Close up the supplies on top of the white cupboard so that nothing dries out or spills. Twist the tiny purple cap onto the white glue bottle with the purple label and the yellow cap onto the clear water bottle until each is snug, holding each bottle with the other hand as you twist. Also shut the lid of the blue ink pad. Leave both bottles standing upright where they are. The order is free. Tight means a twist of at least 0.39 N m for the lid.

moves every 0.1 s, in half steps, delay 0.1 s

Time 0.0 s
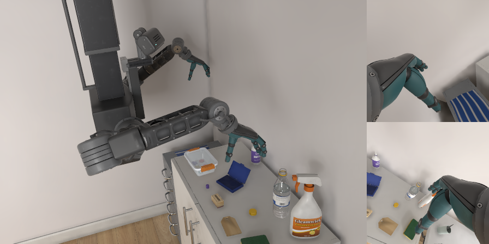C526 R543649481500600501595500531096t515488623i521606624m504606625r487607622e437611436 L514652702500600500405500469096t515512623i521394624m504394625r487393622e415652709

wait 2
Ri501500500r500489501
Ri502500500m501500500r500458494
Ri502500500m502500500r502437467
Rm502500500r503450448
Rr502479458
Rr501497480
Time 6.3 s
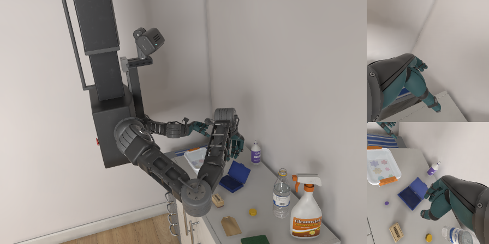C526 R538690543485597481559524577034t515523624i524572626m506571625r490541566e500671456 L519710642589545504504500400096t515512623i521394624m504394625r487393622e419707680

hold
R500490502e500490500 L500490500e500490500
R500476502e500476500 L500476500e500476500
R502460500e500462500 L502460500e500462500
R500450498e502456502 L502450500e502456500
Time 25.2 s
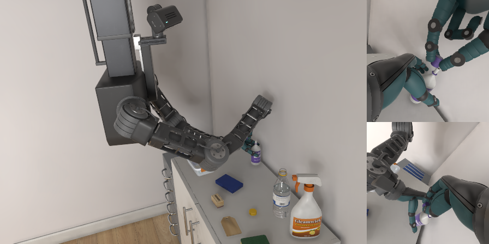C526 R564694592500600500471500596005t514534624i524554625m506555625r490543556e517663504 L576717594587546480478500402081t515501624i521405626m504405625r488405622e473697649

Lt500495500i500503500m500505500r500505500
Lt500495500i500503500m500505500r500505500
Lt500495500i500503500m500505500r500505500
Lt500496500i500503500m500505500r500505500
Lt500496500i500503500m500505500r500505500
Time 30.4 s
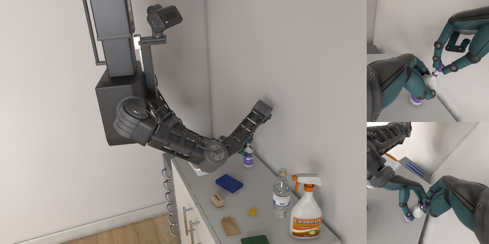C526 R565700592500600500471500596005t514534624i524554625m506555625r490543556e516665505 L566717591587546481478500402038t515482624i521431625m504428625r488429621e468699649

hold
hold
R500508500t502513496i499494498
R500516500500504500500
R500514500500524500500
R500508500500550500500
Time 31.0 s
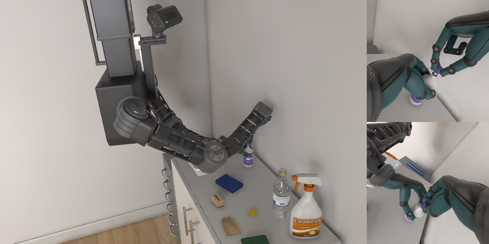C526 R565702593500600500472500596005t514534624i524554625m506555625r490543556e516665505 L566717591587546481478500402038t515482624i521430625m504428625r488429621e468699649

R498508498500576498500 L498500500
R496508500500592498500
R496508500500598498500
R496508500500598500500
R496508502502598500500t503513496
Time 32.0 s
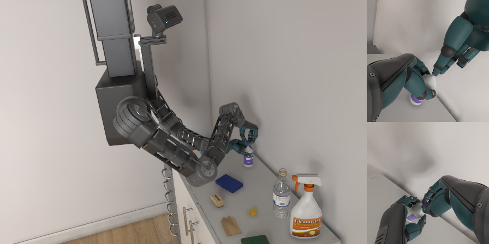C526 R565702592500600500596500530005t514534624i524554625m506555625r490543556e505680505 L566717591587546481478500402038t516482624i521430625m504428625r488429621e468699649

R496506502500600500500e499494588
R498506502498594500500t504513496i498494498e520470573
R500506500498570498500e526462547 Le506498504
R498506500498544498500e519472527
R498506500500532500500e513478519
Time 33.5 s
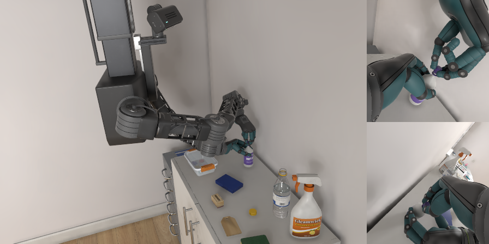C526 R565703593500600500546500411005t515534624i524554625m506555625r490543556e521649530 L566717591587545481478500402037t516481624i521430626m504428625r487428621e469698650

R500504500500500500500t504512497m500494498
Rt502505499i499497499m500497499
Rt500499500i500501500m500501500
Rt500498500i500503500m500503500
Rt500496500i500505500m500505500
Rt500492500i500512500m500511500r500499503 L498500500
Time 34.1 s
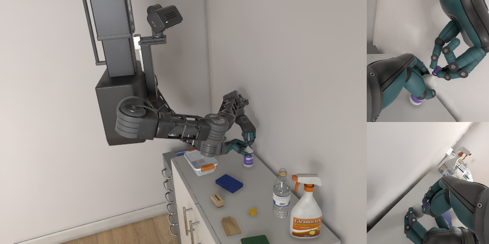C526 R565703593500600500546500411009t515532624i524555625m506556625r490543556e521649530 L566717591587546481478500402037t516481624i521430626m504428625r487428621e469698650

Rm500510500r500498506
Rt500498500m500506500r500497507
Ri500502500m500501500r500499506
R500500500500482500500r500500504e511480483
R500500500500456500500e520466461
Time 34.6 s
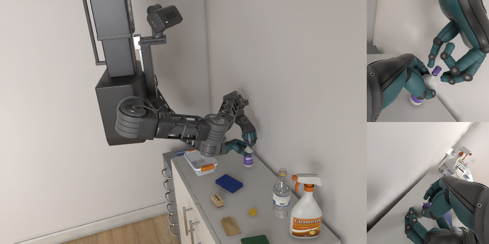C526 R565703593500600500546500411026t514525624i524567625m506567625r490540562e521649530 L566717591587546480478500402037t516481624i521430626m504428625r487428621e469698650

R500498496500432500500t500501500
R500500498500414502500r500500501
R500502498500404502500
R500500500500402502500
R498500500500402502500
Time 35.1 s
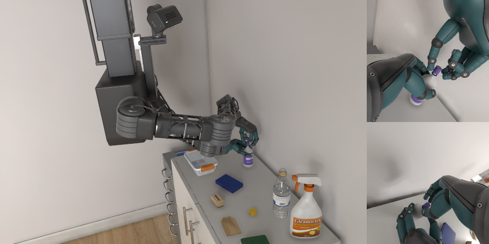C526 R565703593500600500590500456024t515527624i524567625m506566625r490541566e525642514 L566717591587546480478500402037t516481624i521430626m504428625r487429621e469698650

R498500500500402502500
R500500498502404502500e494480422
R502498498502404502500
R502498500502406502500e491476441
R502500500502410502500
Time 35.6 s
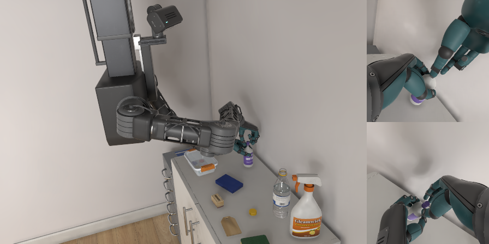C526 R564703592500600499591501542024t515527624i524567625m506566625r490541566e525637493 L566717591587546480478500402037t516481624i521430626m504428625r487429621e469698650

R502498500502418500500
R502498500502426500500
R504498500502430502500
R504500500500432502500
R502500500500432502500 Lt499488498m501506498
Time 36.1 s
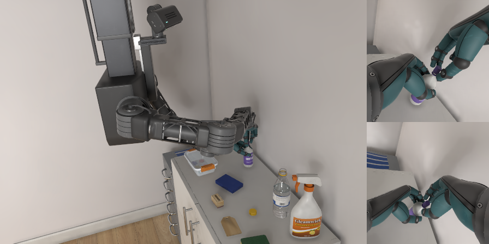C526 R565703592500600499539501592024t515527624i524567625m506566625r490541566e524634487 L566717591587546481478500402037t516481624i521430626m504428625r487429621e469698650

R500500502500430500500e499546528
R500500502502430500500e496556536
R498502500500434502500
R500500500500454500500
R500498500500478500500
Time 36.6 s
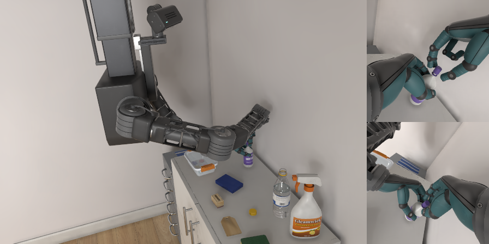C526 R565703592500600500479500598024t515527624i524567625m506566625r490541566e523644495 L566717591587546481478500402037t515482624i521430625m505428625r487429621e469698650

hold
hold
Rt500502500i499497500m500498500
Rt500505500i499495500m500495500
Ri500495500m500495500
Rt500505500i500495500m500495500
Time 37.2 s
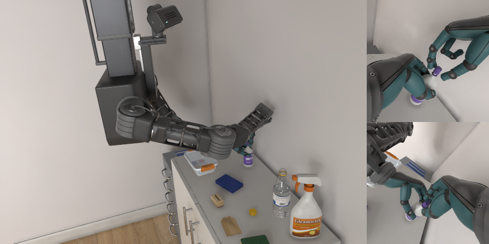C526 R565703592500600500470500595022t515528624i524565626m506565625r490541566e524645497 L566717591587546481478500402037t515482624i521431625m505428625r487429621e469698650

Rt500504500i500495500m500495500 Lt501487498m500505498
Rt500504500i500494500m500495500
Rt500505500i500496500m500495500
Rt501500500i500500499m500495500
Rt501503499i499497499m500499499
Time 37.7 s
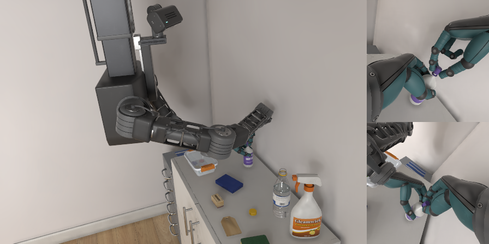C526 R565703592500600500470500595008t515534625i524558626m506557626r490541566e524644497 L566717591587546481478500402037t515482624i521431625m505428624r487429621e469698650

Rt501509497i499494498m500497498r500500499
Rt501513496i499492498m500496497r500500497
hold
Ri498492498r500500497
Rt501512496r500500497
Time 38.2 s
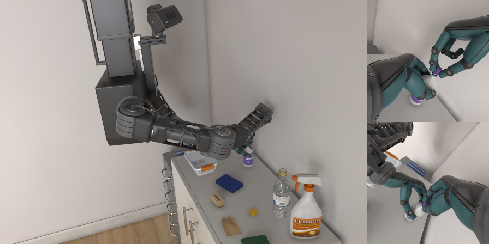C526 R565703592500600500470500595006t515536624i525557626m507555625r490541563e524645497 L566717591587546481478500402037t515482624i521431625m505429624r487429621e469698650

Ri498492497
Rm499496498r500500497
Rt502512496m499495498
Rt502513496r500501497
R500500500500502500500i498491497
R500500500500520500500r500501498
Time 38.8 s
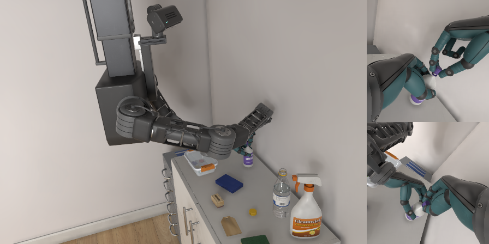C526 R565703592500600500470500595005t514536624i524557626m506555625r490541558e524645497 L566717591587546481478500402037t515482624i521431625m505429624r487429621e469698650

R500502498500544498500r500501498
R500502498500562498500t502514495
R498502498500570500500t503514495i497491497r500501499
R498500500500574500500t504515495i497490497
R498500500500574500500
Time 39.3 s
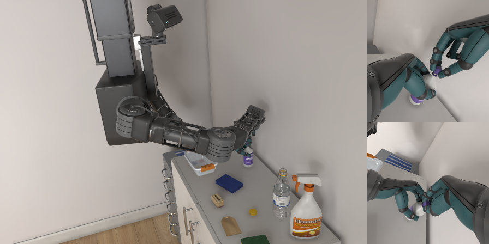C526 R565703592500600500504500600004t513536624i525557626m506554625r490542556e523642489 L566717591587546480478500402037t515482624i521431625m505428624r487429621e469698650

R500500500500572498500i498489496e499494490
R500502500500574498500
R500502500500580500500
R500502502502586500500
R500502502500592498500
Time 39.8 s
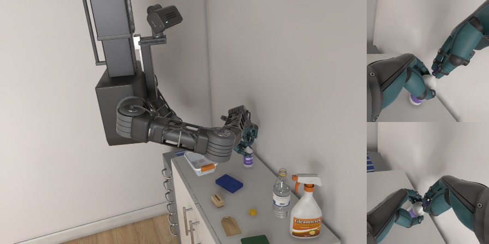C526 R564703592500600499570501571004t514536624i525557626m506555625r490543555e522641487 L566717591587546480478500402037t515482624i521431625m505428624r487429621e469698650

R500502502500598498500e509520561
R500500502500600498500
R500500502498598498500
R500500502498578498500
R500500502498556500500t507515495m500494497
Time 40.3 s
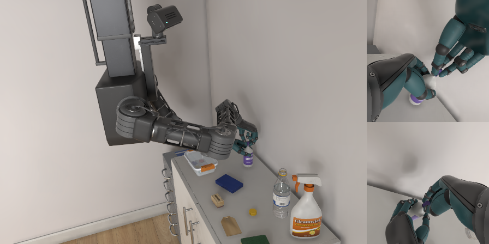C526 R564703592500600501600500493004t512536624i525556626m506556625r490543556e524648503 L566717591587546480478500402037t515482624i521431625m505428624r487429621e469698650

R500500498498542500500e500504542
R500500500498538500500
R500500500500538500500t510515495
R500500502500538500500
R500500500500538500500
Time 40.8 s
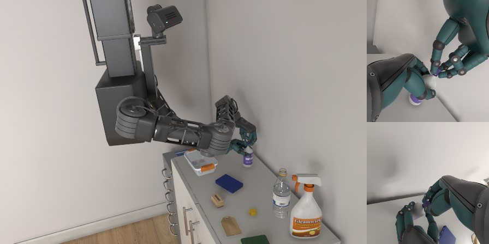C526 R564703592500600500590500456004t511537624i525555626m506556625r490543555e523650514 L566717591587546480478500402037t515482624i521431625m505428624r487429621e469698650

R500500500500538500500 Lt502487498m499505499r501500501
R500502500500538500500t512515495m500493497e498492538
R500500502500536500500e502480538
R502500500498524500500 Lr500503500
R500500498498510500500
